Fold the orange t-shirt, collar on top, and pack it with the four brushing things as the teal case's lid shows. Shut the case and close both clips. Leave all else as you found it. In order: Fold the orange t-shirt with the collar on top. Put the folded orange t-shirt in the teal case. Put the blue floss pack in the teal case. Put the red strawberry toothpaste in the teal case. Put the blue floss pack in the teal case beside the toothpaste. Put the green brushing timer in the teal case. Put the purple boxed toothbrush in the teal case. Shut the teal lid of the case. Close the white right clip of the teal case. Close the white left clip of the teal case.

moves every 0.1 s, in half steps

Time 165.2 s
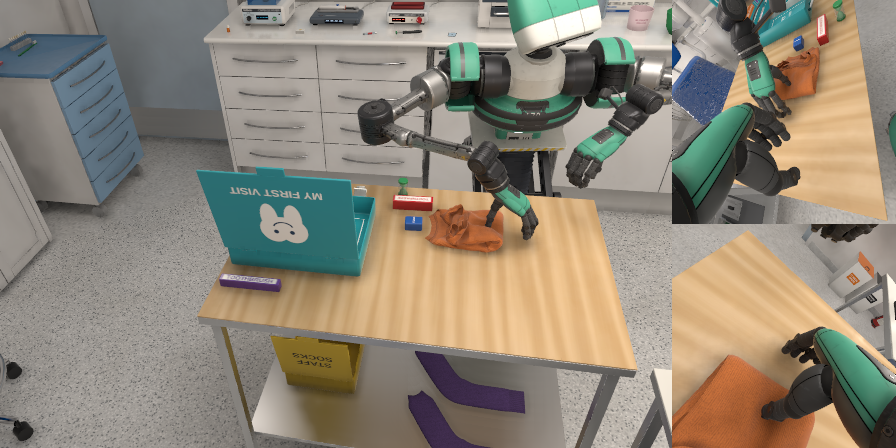C538 R597728530486599503597514480081t515501626i521596626m504598625r487597622l472597606e519680587 L646700542500600500595500532037t514479624i521427625m504427625r487426622l472424609e746664579

Rl501501500
Rl501499501
R500494500t500503501m500499500r500496500l500497502
R500488500t500509501i500497500m500498500r500494500l500496502
R502482500502500502500t500501500i500499500m499500500r500497500l500499501
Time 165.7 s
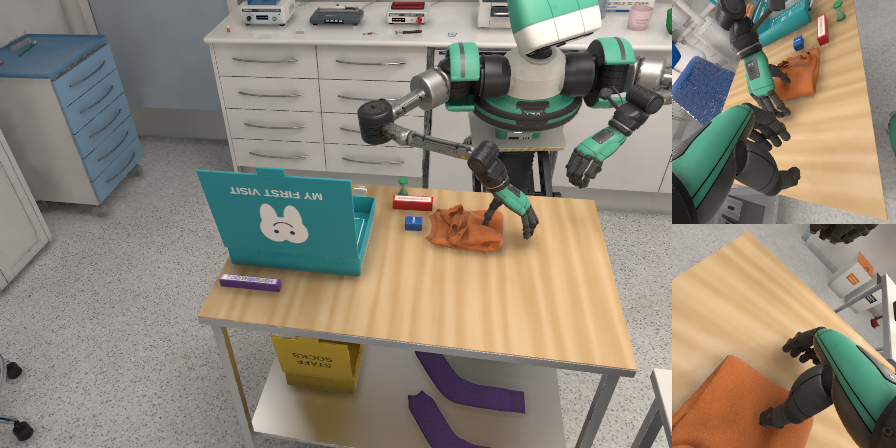C538 R597727530486599503597514480084t515499625i521597626m504598625r487595622l472596607e519679587 L646700542500600500595500532037t514479624i521427625m504427625r487426622l472424609e746664579

R502482502501500504500t500507501i500497501m500498500r500498500l500498501
R504482501t500499500i500499500m500498500
R504484501500500502500t500501500i500497500m500495500
R504484499500500500500t500500499m500495500r500496500l500497501
R504486499500500498500i500497499m500495500
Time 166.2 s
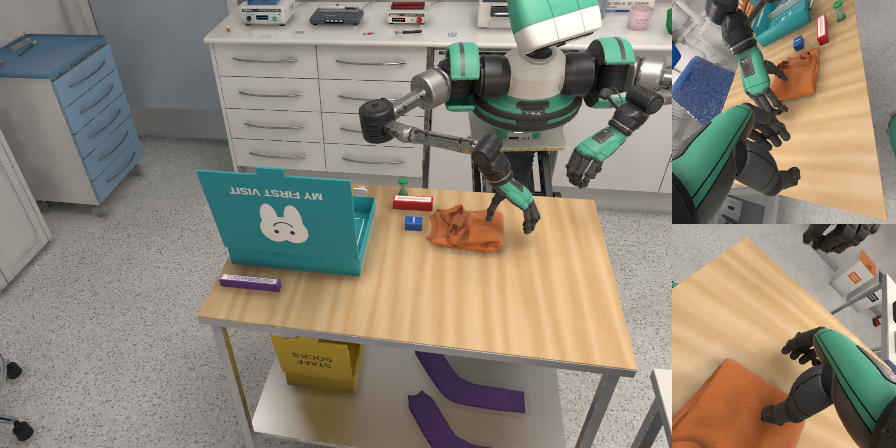C538 R598723530484599503597516480077t515502625i521593626m504593625r487593622l472593608e520678586 L646700542500600500595500532037t514479624i521427625m504427625r487426622l472424609e746664579

R506486499499500496500t500502500i500493500m500495500r500496500l500496501e498492502
R508488499499500494500t500504500i500496500m500495500r500496500l500497501e498492502
R510488498499500494500t500504500i500495500m500495500r500496500l500494501
R512492498499500494500i500496500m500495500r500496500 L500500500
R510492498t500504500m500495500r500496500
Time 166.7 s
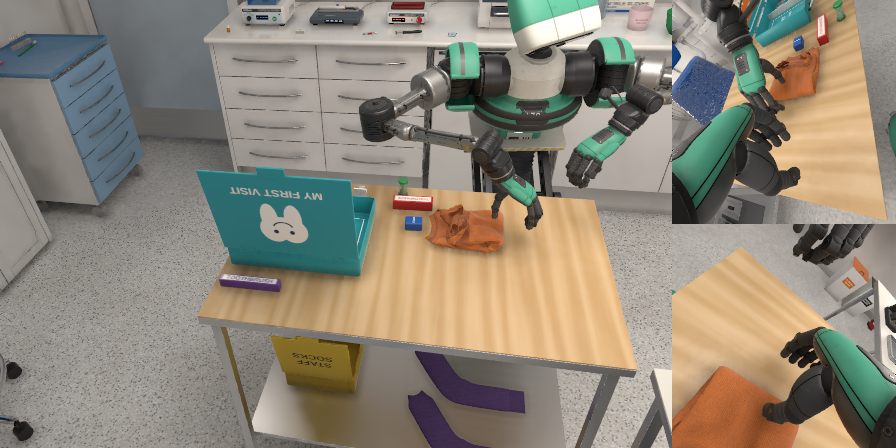C538 R601720529488599502597512480065t515506625i521586625m504586625r487586622l472585610e520677585 L646700542500600500595500532037t514479624i521427625m504427625r487426622l472424609e746664579

Rt500504500i500496500r500496500
R502498500500500498500t500504500
Rt500501500i500499500
Rt500509500i500496500m500497500
R498500502t500503500i500498500m500498500r500498500l500498500
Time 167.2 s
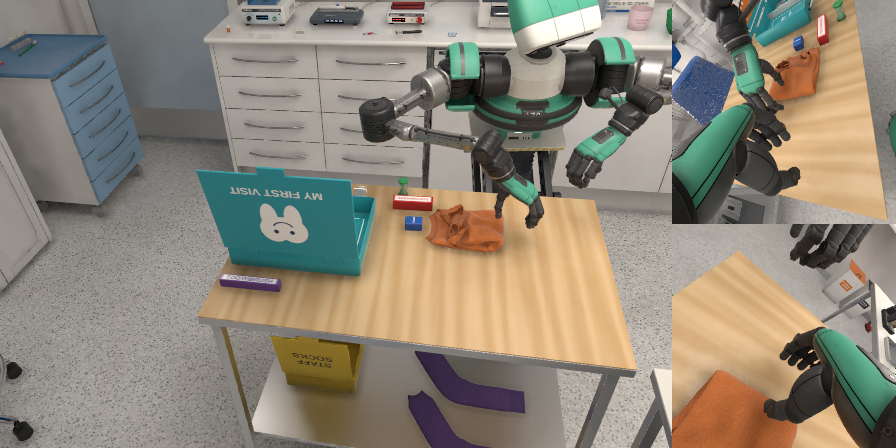C538 R601720529490599502597510480056t515511625i521582626m504582625r487583622l472584610e520677585 L646700542500600500595500532037t514479624i521427625m504427625r487426622l472424609e746664579

R491500503t500505500i500497500
R485502506t500501500i500498500m500498500r500498500l500500499
R479508507498500498500t500504500r500497500l500497500
R474512508499500496500t500510498i500494499m500497499r500494500l500494500
R475516506499500496500t500503500i500496500m500496500l500496500
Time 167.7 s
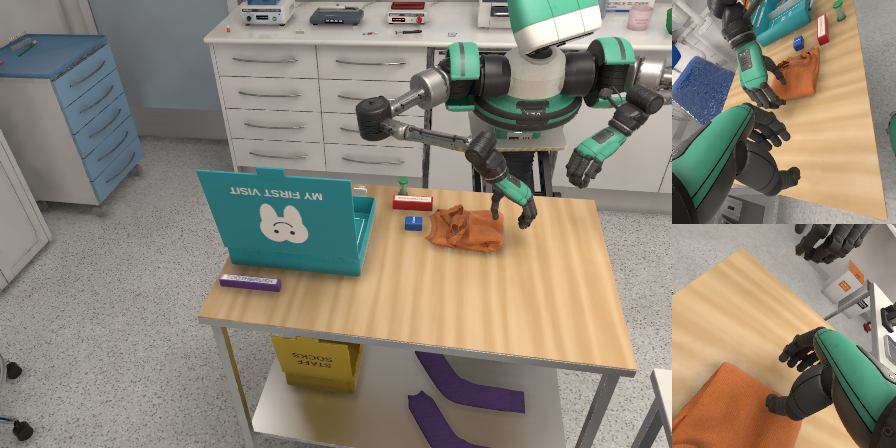C538 R597721530491600502598509480045t515519624i521578625m504579625r487578622l472580609e518678589 L646700542500600500595500532037t514479624i521427625m504427625r487426622l472424609e746664579

R479518505499500496500t500504500i500497500m500498500l500497500
R487524504t501510498i500494499m500496499
R491526503t500499500i500499500m500499500
R498530502m500499500
R498528500m500500501
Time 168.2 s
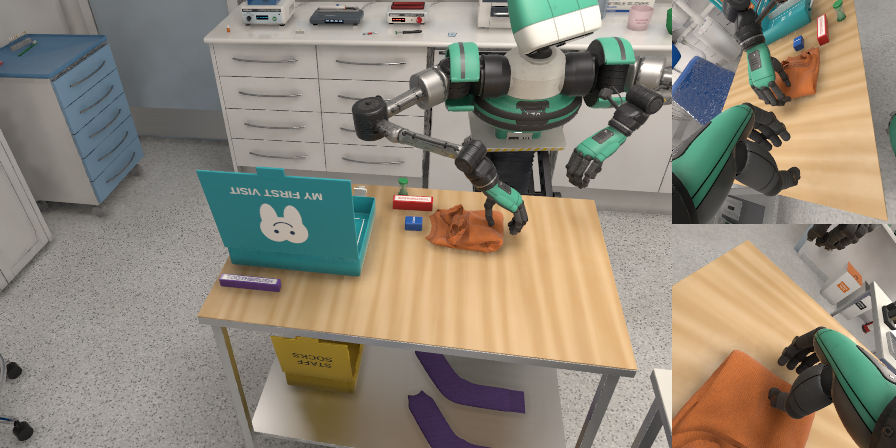C538 R594727531493600501598507480034t516525623i521572625m504575625r487575622l472577609e516680593 L646700542500600500595500532037t514479624i521427625m504427625r487426622l472424609e746664579

R500526500
R500520500
Rt500499500
hold
Rt500499500
hold
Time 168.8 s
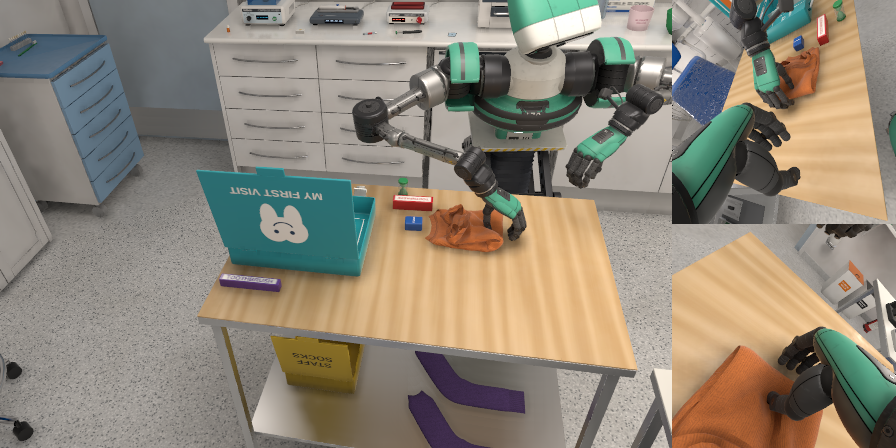C538 R594731531493600501598507480040t515520624i521574625m504575625r487575622l472577609e516681593 L646700542500600500595500532037t514479624i521427625m504427625r487426622l472424609e746664579

Rt500498501
Rt500500501i500499500m500499500r500498500
R498502502t500504500i500498500r500494500l500494500
R494502501t500501500i501500500r500497500l500497500
R492502501t500503499i500499500m500499500r500496500l500496500
R492500501t500511498i500495499m500497499r500497500l500496500
R492500501t500502500i500497500m500497500r500498500l500498500
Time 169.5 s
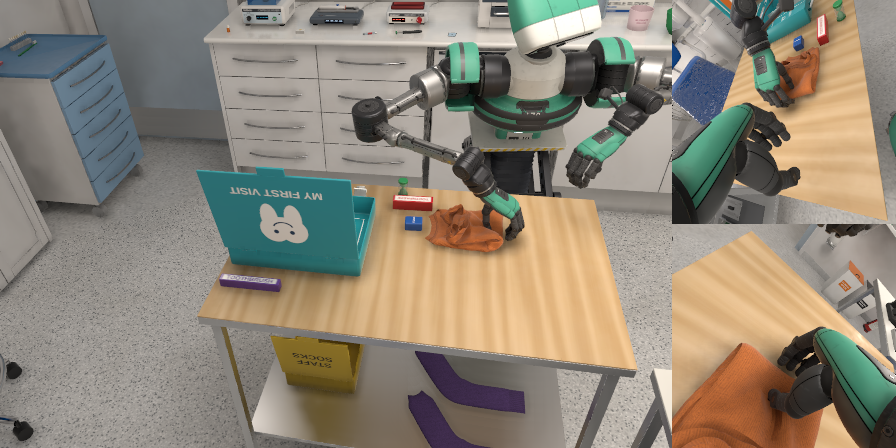C538 R593731531493600501598507480032t516525624i521571625m504573625r487569622l472572609e515681593 L646700542500600500595500532037t514479624i521427625m504427625r487426622l472424609e746664579

R493500503t500503500i500498500m500498500r500498500l500497500
R493500503t501509498i500495499m500496499r500497500l500497500
Rt502521493i500488497m500493498
R496500501t502524492i500486497m500492498r500497500l500497500
R496500501i500489497m500493498r500497500l500497500
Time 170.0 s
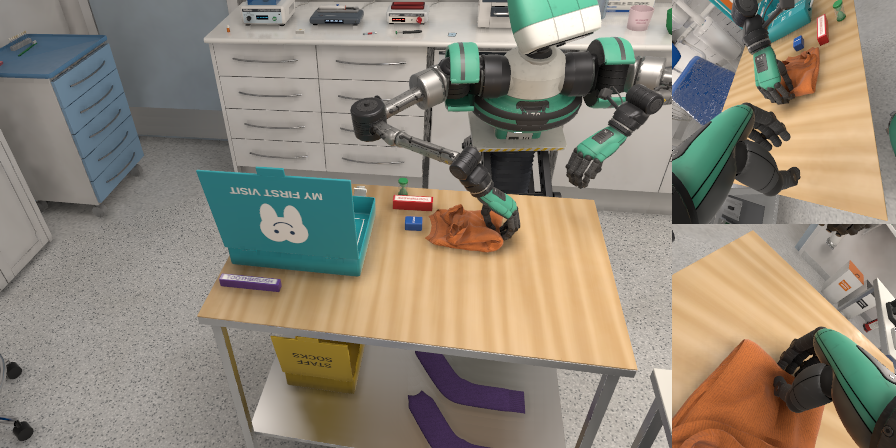C538 R592732532493600501598507480005t517543619i521561623m504565624r487566622l472568610e515681595 L646700542500600500595500532037t514479624i521427625m504427625r487426622l472424609e746664579

R496500501i499492498m500495499r500496500l500496500
R496500501t501510496i499490497m500495499r500496500l501496500
Rt501511496m500495499l501497500
R496498499i500489496m500495499r500497500l500497500
Rt502512495i500488496m500495499
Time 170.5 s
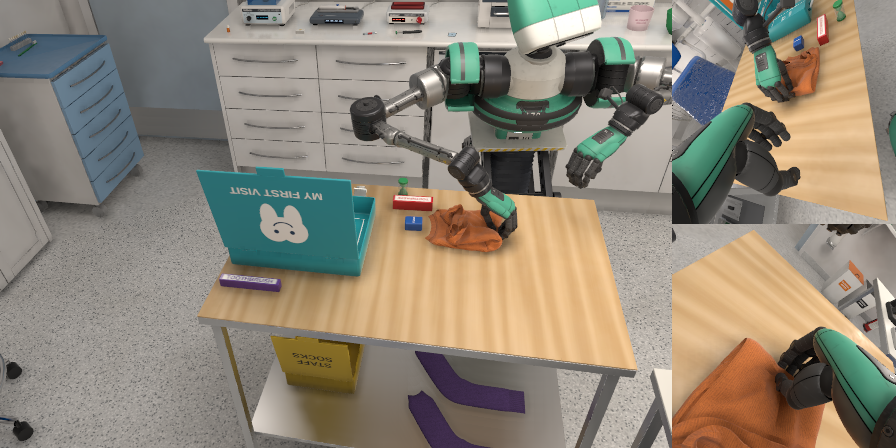C538 R591732532493600501598507480001t516545620i521561624m504562624r487561622l473563610e514681595 L646700542500600500595500532037t514479624i521427625m504427625r487426622l472424609e746664579

R498500500t502512494m500494498r500497500l500497500
R498500502t501513494i499487496m501494498
hold
Ri499486496r500499499
Rt501514494r500499499l500499500
Rm500494498r500499500
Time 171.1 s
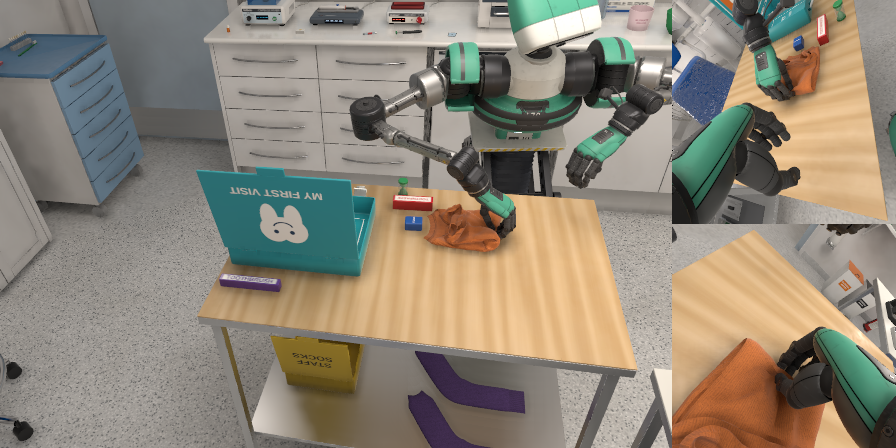C538 R590731532493600501598507480000t516545620i521560625m505560624r487557621l472559610e514681596 L646700542500600500595500532037t514479624i521427625m504427625r487426622l472424609e746664579

R498500500t502515493i499486495r500498500l500498500
Ri499485495m500493498
Rt502516493
Rr500499500l500499500
Ri500485494m500493497r500499500l500499500
Rt502517492i500484494r500498500l500498500
hold
R500496502
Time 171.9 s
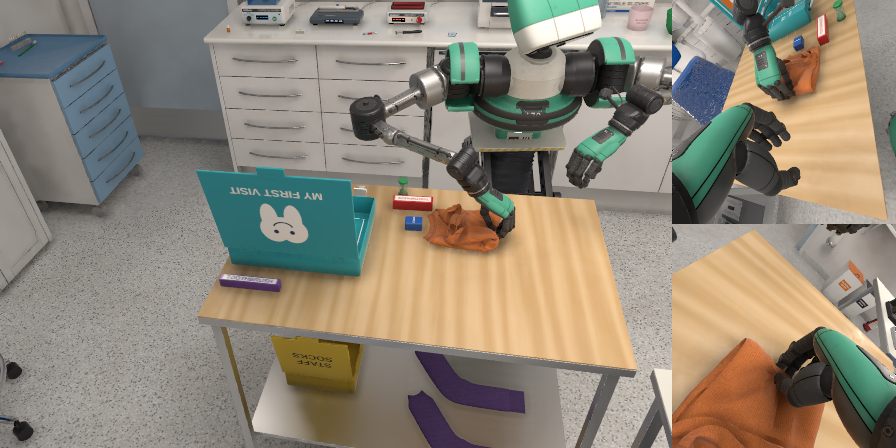C538 R590731532493600501598507480000t517545621i522560625m504559625r487554622l472556610e514681596 L646700542500600500595500532037t514479624i521427625m504427625r487426622l472424609e746664579

R498488502500502498500
R496478501
R492468501499502496500
R490460502499502494500m500493497
R488454502499504492500e489480517
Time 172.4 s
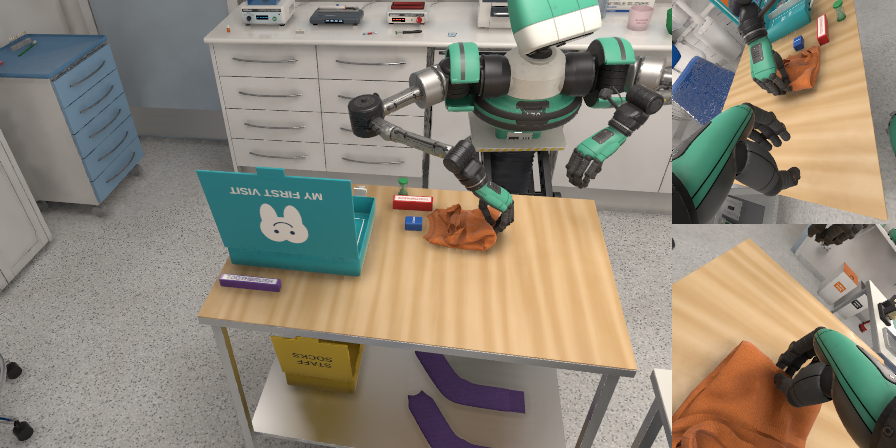C538 R589726532496600501598504479000t517545621i522560626m504559625r487554622l472556610e513679598 L646700542500600500595500532037t514479624i521427625m504427625r487426622l472424609e746664579

R486450502499504494500
R486450502499506494500t501518492
R484450502499508496500m501493497
R484452502499510496500
R482450499498512498500i498483494m501492497r500499500l500499500
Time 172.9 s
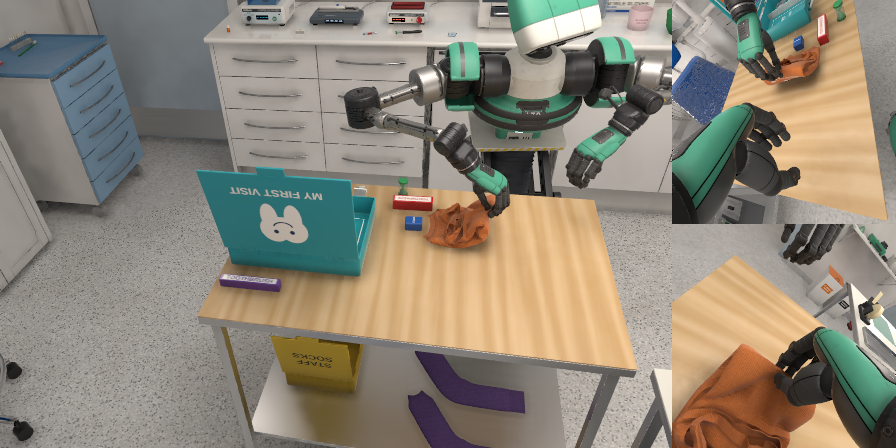C538 R585714532501600499596499473000t517546621i522560626m504559625r487554622l472556610e510675602 L646700542500600500595500532037t514479624i521427625m504427625r487426622l472424609e746664579

R482452499501514496500
R482452497501514496500
R480454497500514498500t502519491i499482493r500499500
R481452495498514498500m500492496
R478456497498512498500
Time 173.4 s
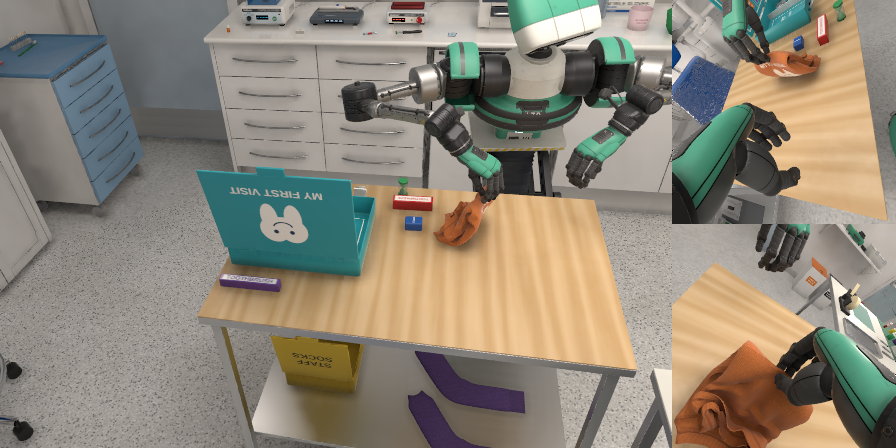C538 R581702532503600499592496461000t516545622i520560626m504559625r487553622l472555610e509672605 L646700542500600500595500532037t514479624i521427625m504427625r487426622l472424609e746664579

R480462497498510498500
R484468496500508498500
R490478497500506498500
hold
hold
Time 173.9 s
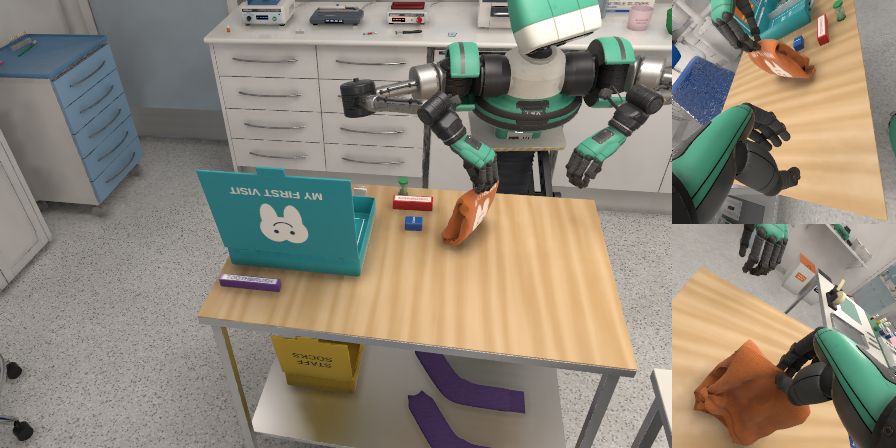C538 R577695531505600498589495456000t515545622i519560626m503558625r487552622l472555610e508671607 L646700542500600500595500532037t514479624i521427625m504427625r487426622l472424609e746664579

hold
hold
hold
R500498500
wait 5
R500490498498506500500
R501478494498512498500
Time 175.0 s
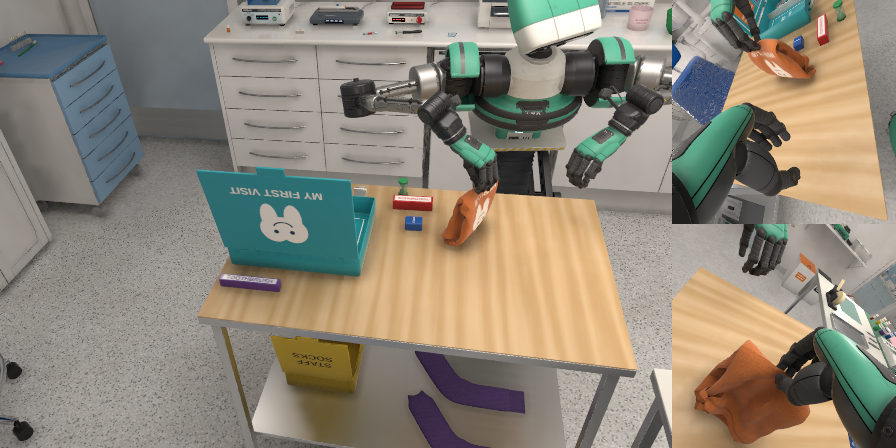C538 R577695531505600498589495455000t515545622i519560626m503558625r487552622l472555610e508671607 L646700542500600500595500532037t514479624i521427625m504427625r487426622l472424609e746664579

R500466488498520498500
R503458482498524498500
R503454480496528497500
R503452478497530495500
R503456478497532495500e503482492
